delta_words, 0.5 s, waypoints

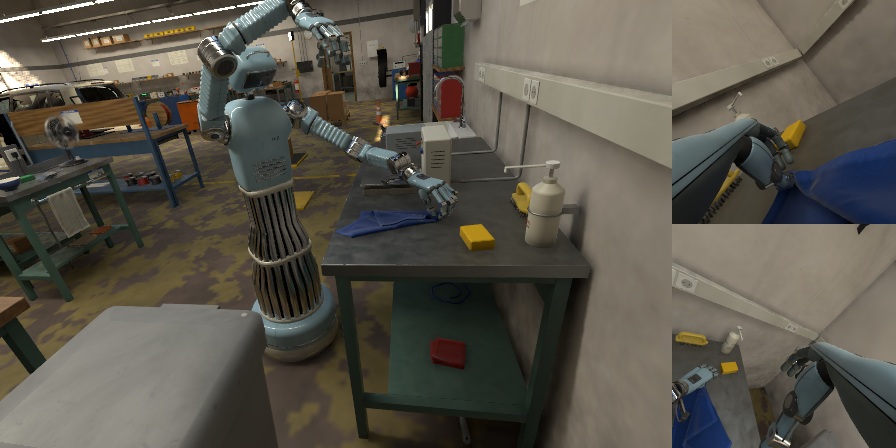R -13 8 1113, 0 100 0, 57 0 -82, 108, tips 16 23 126, 25 155 127, 7 155 127, -11 156 122, -28 156 103. L 281 503 1019, 15 96 -24, -50 28 82, 19, tips 16 -73 126, 26 -108 128, 6 -109 128, -11 -106 123, -28 -110 107. Camera 1417, -5 44 90, 99 12 0

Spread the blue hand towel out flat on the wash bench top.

R right 0 L right 3 down 1 near 6 tipaway 0 open 14t500508501i499494500m500494500r500492499l501494499
